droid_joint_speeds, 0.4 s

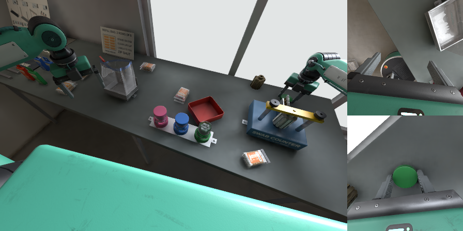R joints 84 42 -95 54 -88 80 -136, 745 -445 13, 0 0 -100, -53 -85 0, 55. L joints 125 85 -119 121 96 -94 79, 433 450 158, 0 0 -100, 69 -72 0, 110. Torso joints 579. Base. Camera 125 18 540, 56 14 -81, 24 -97 0

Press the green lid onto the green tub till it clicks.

[0.06, 0.02, 0.01, 0.05, 0.00, 0.06, 0.03, 0.55, 0.00, 0.00, 0.00, 0.00, 0.00, 0.00, 0.00, 0.00, 0.000, 0.000, 0.000, 0.000]
